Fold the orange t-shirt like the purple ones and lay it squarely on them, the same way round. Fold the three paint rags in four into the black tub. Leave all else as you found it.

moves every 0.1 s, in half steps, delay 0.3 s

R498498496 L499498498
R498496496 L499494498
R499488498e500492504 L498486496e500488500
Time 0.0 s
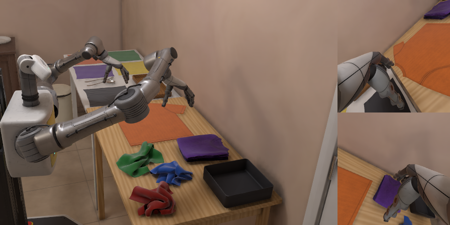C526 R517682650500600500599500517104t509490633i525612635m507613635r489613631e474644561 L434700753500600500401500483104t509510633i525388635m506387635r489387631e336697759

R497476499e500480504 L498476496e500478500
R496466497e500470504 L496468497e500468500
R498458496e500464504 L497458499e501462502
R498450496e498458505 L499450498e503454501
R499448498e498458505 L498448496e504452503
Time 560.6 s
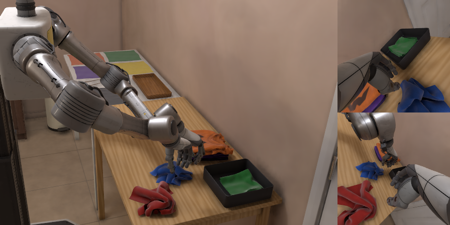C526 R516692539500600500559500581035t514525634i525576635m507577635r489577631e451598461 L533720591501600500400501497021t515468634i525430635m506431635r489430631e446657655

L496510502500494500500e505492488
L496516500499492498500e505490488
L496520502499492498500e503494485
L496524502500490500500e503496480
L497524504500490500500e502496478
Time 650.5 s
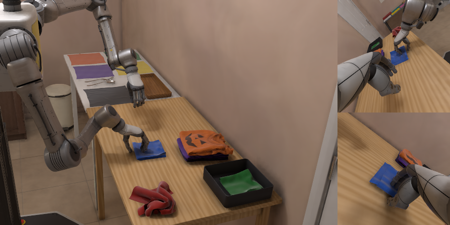C526 R473733632511599503596489524037t514524634i525577635m506577636r489578632e415686540 L465702691500600500451500587035t514475634i525423635m506424635r488423631e409588751

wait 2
Rt500502500i500498500m500498500r500497500
R502506499501500497500t500504500r500494500
R504506500502500495500t501511498i499495499m500497499
Rt501514498i499494499m500496499r500496500
R504506500t501518495i499492498m500495498
R504502500t501515496i500492498m500494499r500497500
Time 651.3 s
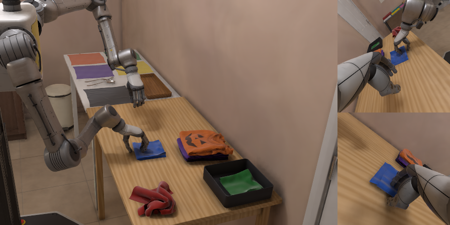C526 R473733632511599503596489524035t514524634i525576635m506576636r489575632e415686540 L465702691500600500451500587035t514475634i525423635m506424635r488423631e409588751

R504500498500500500500t500511497i500493499m500495499r500497500
R501496497499500503500t499506499r500497500
R502496499498500505500t499504499i500496499m500497499r500497500
R504496500498500508500t499505499i500495499m500496500r500496500
R506496499498500513500t499505499
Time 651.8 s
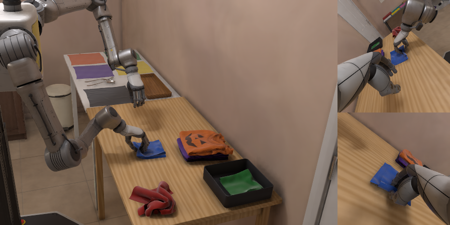C526 R474734632512599503596487524005t518545630i524565633m506568634r489569632e415686540 L465702691500600500451500587035t514475634i525423635m506424635r488423631e409588751

R506496499497500515500t499506498i499495499m500496500r500497500
R504496500496500518500t500507497i499494498m500496499r500497500
R504496500494500519500t500508497m500496499
R503496501t500508497
Rt500508497i499494498m500496499
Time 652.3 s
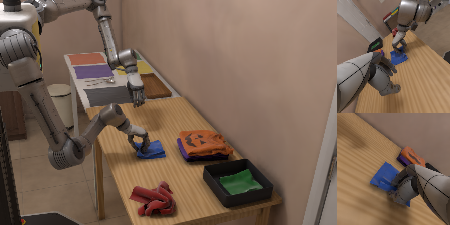C526 R475734632503600501597497525002t518546631i524563634m506565634r489564632e418685542 L465702691500600500451500587035t514475634i525423635m506424635r488423631e409588751

R499498498501500502500t500507498r500499500
Rt500506498i500495499
Rt499505499r500499500
Rt499502499i500496499m500498499r500499500
Rt499500500i500498500m500498500r500499500
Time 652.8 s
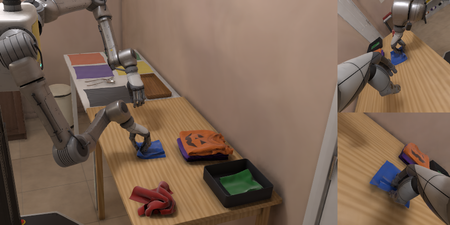C526 R476733633494600499597507525001t518546631i524563634m507564634r489562632e421684544 L465702691500600500451500587035t514475634i525423635m506424635r488423631e409588751

R498500496t499498501i500499500m500499500
R500500496t499497501i500501500
Rt499497501r500499500
Rt499497501i500502501
Rm500501501
Rt499498501
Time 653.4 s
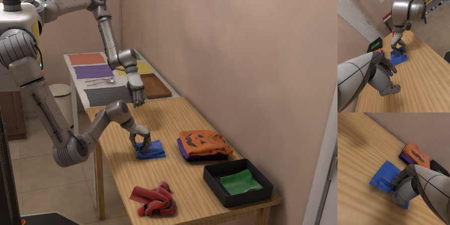C526 R476733632493600499597507525004t517542632i524562634m507563634r489560632e421684544 L465702691500600500451500587035t514475634i525423635m506424635r488423631e409588751

hold
Rr500499500
hold
R499500498498502501500m500499500
R502498499496500509500m499500500r500501500
R504498500496500518500i500500501r500505500
R507498501496500523500t500504499i500499500m500499500r500501500
R507498501495500523500t501509497i500497498m500498499r500498500e534486520
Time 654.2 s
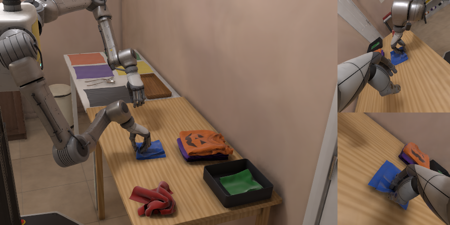C526 R476733632493600498597507524008t517539634i524563635m507563635r489559632e421684545 L465702691500600500451500587035t514475634i525423635m506424635r488423631e409588751

R504498500494500519500t501516495i499493497m500496498
R504498498496500514500t501516494i499492497m500495498
R501496497t501515495i499493498
R498498496501500497500t501515494
R496500497502500495500t501515494i499493497r500499500
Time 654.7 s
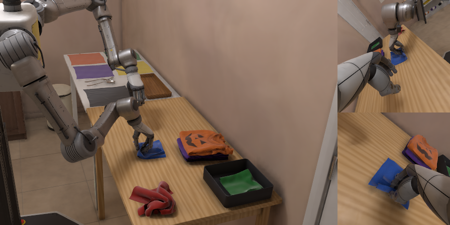C526 R477733633475597494594526523001t518543633i524560634m506562634r489559632e428681549 L465702691500600500451500587035t514475634i525423635m506424635r488423631e409588751

R496500497502500495500t501515494i499492497m500495498
Rt501515494
Rt501515494
Rt501515494
Rt501515494
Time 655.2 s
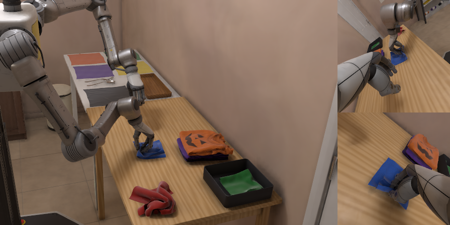C526 R477733633475597494594526523000t518544633i524560634m506561635r489558632e428681549 L465702691500600500451500587035t514475634i525423635m506424635r488423631e409588751

Rt501515494
Rt501515494
R499498498t501515494
R499494498502500495500t501515494
R502488499502500492500t501515494
R502484499503500489500t501515494
R502480499503500485500t501515494
R502478499504500482500t501515494
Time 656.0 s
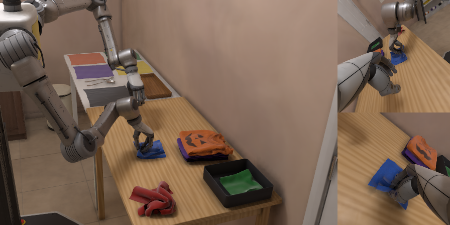C526 R477732633478597494594523524000t518544633i525560634m507561635r489558632e427681549 L465702691500600500451500587035t514475634i525423635m506424635r488423631e409588751

R502474499506500481500t501515494
R502474499506500481500t501515494
R504474500506500481500t501515494
R504476500504500482500t501515494
R504476498504500482500t501515494e500498488
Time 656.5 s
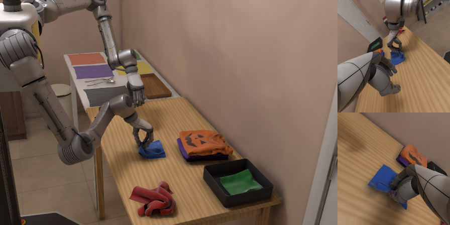C526 R479726633493600498597508524000t518544633i525560634m507561635r489558632e425682546 L465702691500600500451500587035t514475634i525423635m506424635r488423631e409588751

R502478499505500484500t501515494
R502482499504500486500t501515494
R501486497503500489500t501515494
R501490497502500492500t501515494
R500494500t501515494
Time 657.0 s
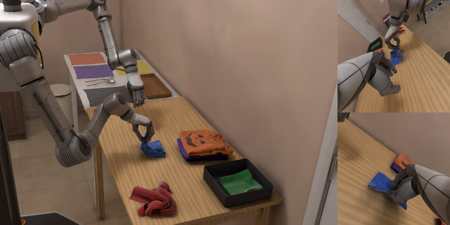C526 R481720634509600502597491524000t518545633i525560634m507562635r489558632e424683543 L465702691500600500451500587035t514475634i525423635m506424635r488423631e409588751

Rt501515494r500499500
R499498498t501515494
Rt501515494
Rt501515494
R499496498t501515494
R502488499t501515494
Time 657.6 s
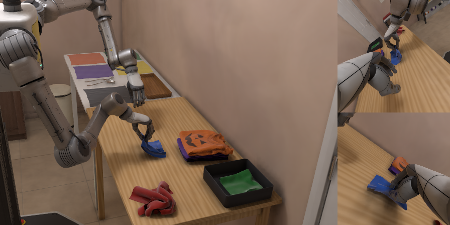C526 R481719634513599503596486524000t518545633i525560634m507562635r489557632e423683542 L465702691500600500451500587035t514475634i525423635m506424635r488423631e409588751

R506478499t501515494
R512470500499500503500t501515494
R515462499t501515494
R516456500499500503500t501515494e530484509
R518454499498500505500t501515494
R518452499t501515494
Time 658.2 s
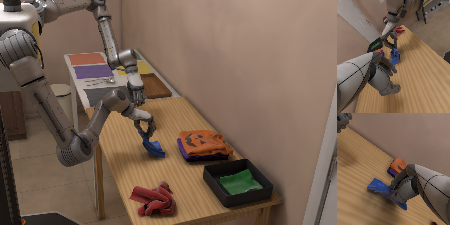C526 R483714634512599503596488524000t518545633i525560634m507562635r489557632e425682543 L465702691500600500451500587035t514475634i525423635m506424635r488423631e409588751

R516450500499500503500t501515494
R515454499497500504500t501515494
R514456497498500505500t501515494
R513456491498500505500t501515494e529480503
R513456482500498504500t501515494
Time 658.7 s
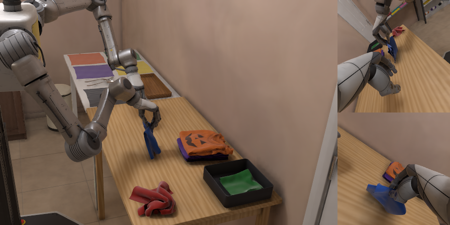C526 R488701635509600502597491524000t518545633i525560634m507562635r489557632e432678546 L465702691500600500451500587035t514475634i525423635m506424635r488423631e409588751

R515456469498498505500t501515494
R518456458498498505500t501515494
R518458449498498505500t501515494
R518464445498498505500t501515494
R516472446t501515494
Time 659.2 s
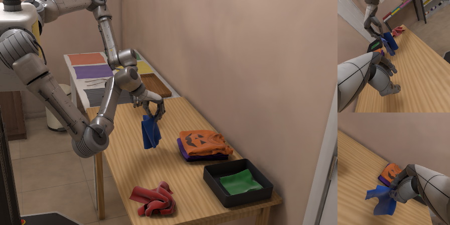C526 R492690630504600501597496525000t518545633i525560634m507562635r489557632e438673545 L465702691500600500451500587035t514475634i525423635m506424635r488423631e409588751

R515478444499498503500t501515494
R514486442498496501500t501515494e503482451
R513492440500496500500t501515494e498482446
R516492437t501515494
R516494430500498500500t501515494
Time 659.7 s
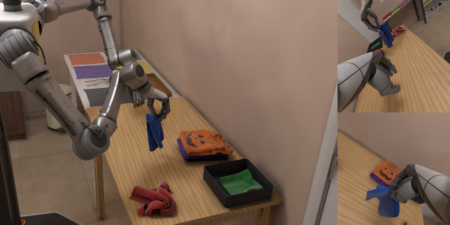C526 R497682616500600500596500527000t518545633i525560634m507562635r489557632e441669536 L465702691500600500451500587035t514475634i525423635m506424635r488423631e409588751

R517494427500496500500t501515494
R516494425500496500500t501515494
R517496422t501515494
R517494422500498500500t501515494
R516494425500496500500t501515494
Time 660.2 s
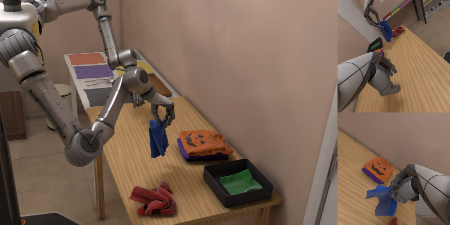C526 R502681598500600500595500531000t518545633i525560634m507562635r489557632e438665520 L465702691500600500451500587035t514475634i525423635m506424635r488423631e409588751

R514496429t501515494
R513496432499498498500t501515494
R511496437499498498500t501515494
R510498447500498500500t501515494
R507498455500498500500t501515494
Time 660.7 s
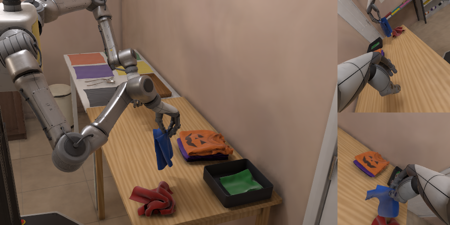C526 R507680577500600500594500533000t518545633i525560634m507562635r489557632e432659504 L465702690500600500451500587035t514475634i525423635m506424635r488423631e409588751

R506498465500498500500t501515494
R504498475t501515494
R502496487t501515494
Rt501515494
Rt501515494
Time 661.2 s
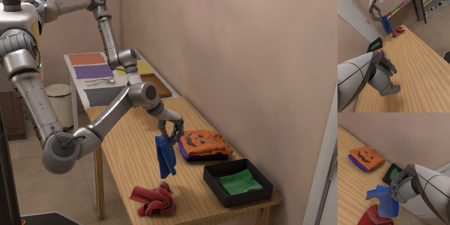C526 R510680565500600500594500535000t518545633i525560634m507562635r489557632e427655495 L465702690500600500451500587035t514475634i525423635m506424635r488423631e409588751

Rt501515494
Rt501515494
Rt501515494
R496498502t501515494
Rt501515494
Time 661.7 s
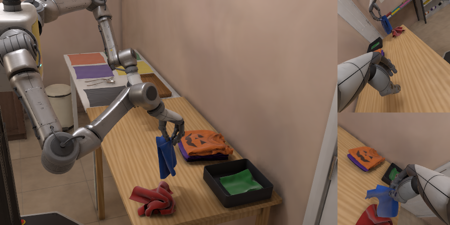C526 R510680564500600500594500535000t518545633i525560634m507562635r489557632e426654494 L465702690500600500451500587035t514475634i525423635m506424635r488423631e409588751

Rt501515494
Rt501515494
Rt501515494
Rt501515494
Rt501515494
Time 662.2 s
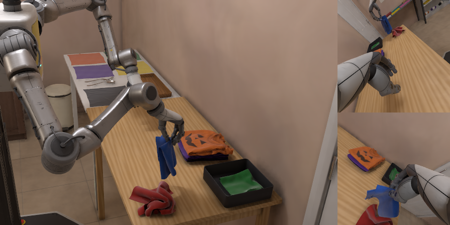C526 R510680564500600500594500535000t518545633i525560634m507562635r489557632e426654494 L465702690500600500451500587035t514475634i525423635m506424635r488423631e409588751

Rt501515494
Rt501515494
Rt501515494
Rt501515494
Rt501515494
Rt501515494
Rt501515494
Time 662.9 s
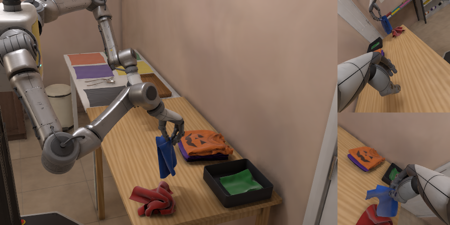C526 R510680564500600500594500535000t518545633i525560634m507562635r489557632e426654494 L465702690500600500451500587035t514475634i525423635m506424635r488423631e409588751

Rt501515494
Rt501515494
Rt501515494
Rt501515494 B502499500
Rt501515494 B511495500
Rt501515494 B523488500
Rt501515494 B533482500
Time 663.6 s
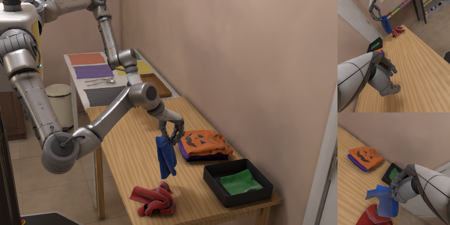C526 R510680564500600500594500535000t518545633i525560634m507562635r489557632e426654494 L465702690500600500451500587035t514475634i525423635m506424635r488423631e409588751

R509506495t501515494 B540478500
Rt501515494 B544476500
Rt501515494 B543477500
Rt501515494 B536481500
Rt501515494 B526486500
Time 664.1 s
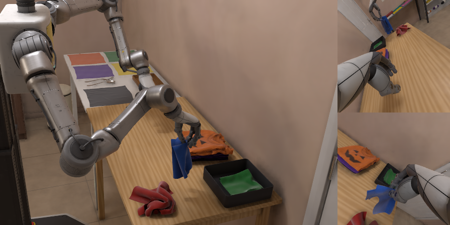C526 R528680560500600500594500535000t518545633i525560634m507562635r489557632e441654491 L483703686500600500451500587035t514475634i525423635m506424635r488423631e424588747

Rt501515494 B515492500
Rt501515494
Rt501515494
Rt501515494
Rt501515494
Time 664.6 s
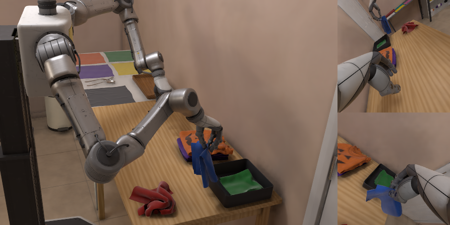C526 R544680555500600500594500535000t518545633i525560634m507562635r489557632e459654485 L499702682500600500452500587035t514475634i525423635m506424635r488423631e442588743

Rt501515494
Rt501515494
Rt501515494
Rt501515494
Rt501515494
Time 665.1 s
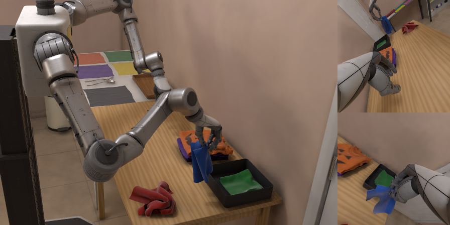C526 R543680556500600500594500535000t518545633i525560634m507562635r489557632e460654486 L499702682500600500451500587035t514475634i525423635m506424635r488423631e442588743

Rt501515494
Rt501515494
Rt501515494
Rt501515494
Rt501515494
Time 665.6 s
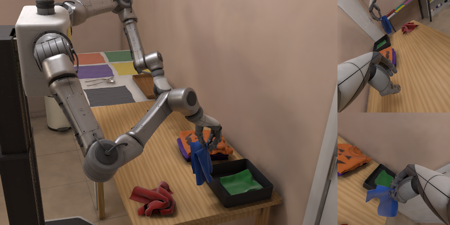C526 R543680556500600500594500535000t518545633i525560634m507562635r489557632e460654486 L499702682500600500451500587035t514475634i525423635m506424635r488423631e442588743

Rt501515494
Rt501515494
Rt501515494
Rt501515494
Rt501515494
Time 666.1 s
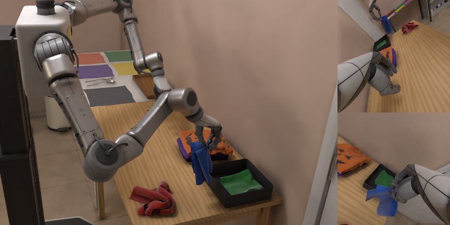C526 R543680556500600500594500535000t518545633i525560634m507562635r489557632e460654486 L499702682500600500451500587035t514475634i525423635m506424635r488423631e442588743

Rt501515494
Rt501515494
Rt501515494
Rt501515494
Rt501515494
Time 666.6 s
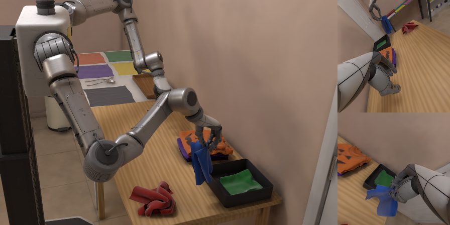C526 R543680556500600500594500535000t518545633i525560634m507562635r489557632e460654486 L499702682500600500451500587035t514475634i525423635m506424635r488423631e442588743

Rt501515494
Rt501515494
Rt501515494
Rt501515494
Rt501515494
Rt501515494
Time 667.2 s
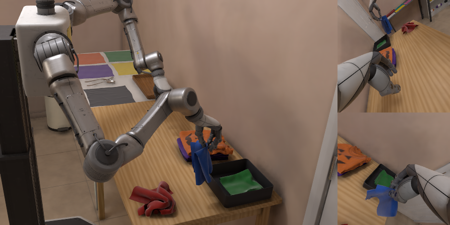C526 R543680556500600500594500535000t518545633i525560634m507562635r489557632e460654486 L499702682500600500451500587035t514475634i525423635m506424635r488423631e442588743

Rt501515494
R497504499t501515494
R497512499t501515494
R497522499t501515494
R497526499t501515494
R500528500t501515494
R500530500t501515494
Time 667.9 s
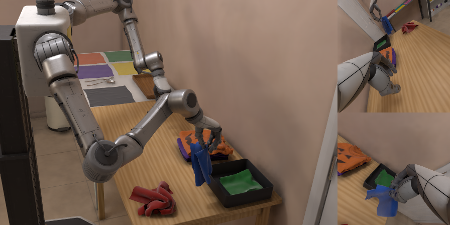C526 R543682556500600500594500535000t518545633i525560634m507562635r489557632e459655486 L499702682500600500451500587035t514475634i525423635m506424635r488423631e442588743

R498532501t501515494
R501532502t501515494
R504534503t501515494
R506536503t501515494
R509534504t501515494
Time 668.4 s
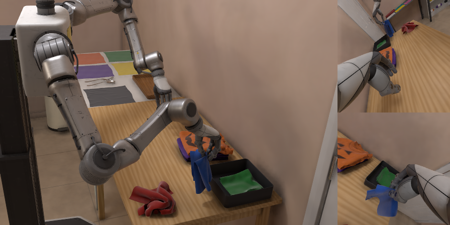C526 R543691556500600500594500535000t518545633i525560634m507562635r489557632e457658487 L499702682500600500451500587035t514475634i525423635m506424635r488423631e442588743

R512532505t501515494
R515528508t501515494
R521524509500500500500t501515494
R528522510499500503500t501515494
R534522513499500503500t501515494
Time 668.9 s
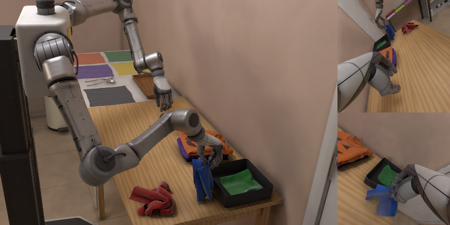C526 R546700557500600500594500535000t518545633i525560634m507562635r489557632e456662491 L499702682500600500451500587035t514475634i525423635m506424635r488423631e442588743

R538520516497500504500t501515494
R538518516497500504500t501515494
R537518514497500504500t501515494
R534518513498500505500t501515494
R529516512498500505500t501515494
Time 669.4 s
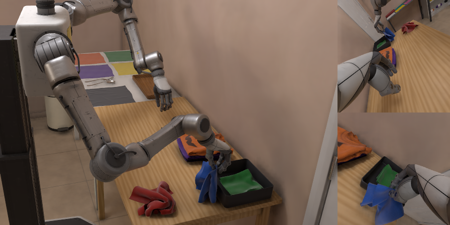C526 R556707560496600499593504535000t518545633i525560634m507562635r489557632e463663498 L499702682500600500451500587035t514475634i525423635m506424635r488423631e442588743

R526518511497500506500t501515494
R526518511497500506500t501515494
R525518509497500506500t501515494
R524518510496500509500t501515494
R523516508496500509500t501515494
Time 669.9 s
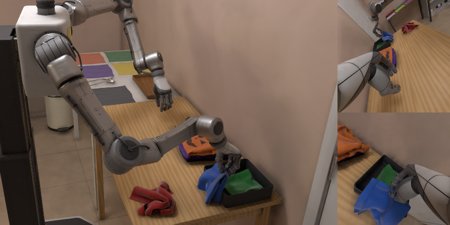C526 R564713564490599496593511535000t518545633i525560634m507562635r489557632e472662506 L499702682500600500451500587035t514475634i525423635m506424635r488423631e442588743

R521512509497500506500t501515494
R521510509497500506500t501515494
R523506508497500506500t501515494
R524504510498500505500t501515494
R524502510497500504500t501515494
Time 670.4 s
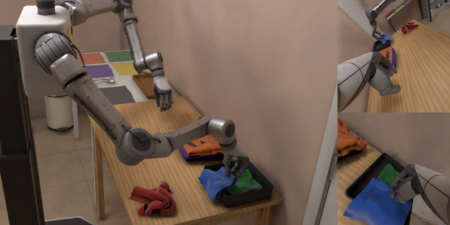C526 R571718566482598493592520535000t518545633i525560634m507561635r489557632e480659515 L499702682500600500451500587035t514475634i525423635m506424635r488423631e442588743

R523502508497500504500t501515494
R517500507t501515494
R511498503t501515494
R504498503500500500500t501515494
Rt501515494
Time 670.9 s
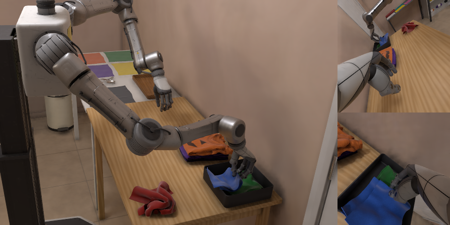C526 R578719569476597491590526534000t518545633i525560634m507561635r489557632e487655525 L499702682500600500451500587035t514475634i525423635m506424635r488423631e442588743

Rt501515494
Rt501515494
Rt501515494
Rt501515494
R498498496t501515494
Rt501515494
Rt501515494
Rt501515494
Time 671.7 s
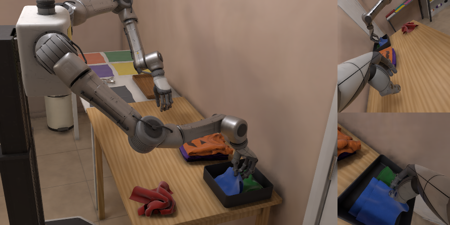C526 R579720569476597491590526534000t518545633i525560634m507561635r489557632e489654527 L499702682500600500451500587035t514475634i525423635m506424635r488423631e442588743

Rt501515494
Rt501515494
R500498500t501515494
R506498503t501515494
R514498504t501515494
R517498507t501515494
R520498507t501515494
R523500508t501515494
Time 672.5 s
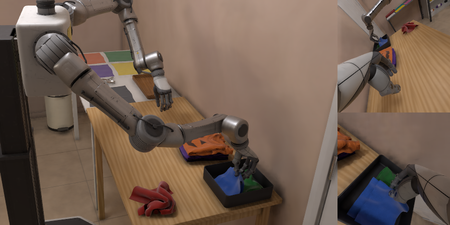C526 R580720570476597491590526534000t518545633i525560634m507561635r489557632e489654528 L499702682500600500451500587035t514475634i525423635m506424635r488423631e442588743

R523500508501500497500t501515494
R520498507t501515494
R515498508t501515494
R512500505t501515494
R505500502502500495500t501515494
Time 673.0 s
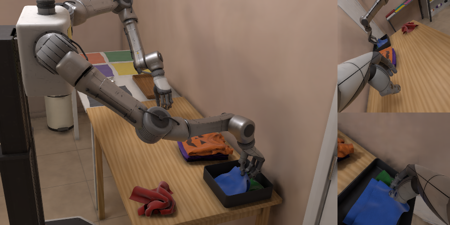C526 R587720572476597491590525534000t518545633i525560634m507561635r489557632e494650536 L499702682500600500451500587035t514475634i525423635m506424635r488423631e442588743

R501502502502500492500t501515494
R499504498504500486500t501515494
R499506498507500480500t501515494
R496506497510500476500t501515494
R496508497509500475500t501515494
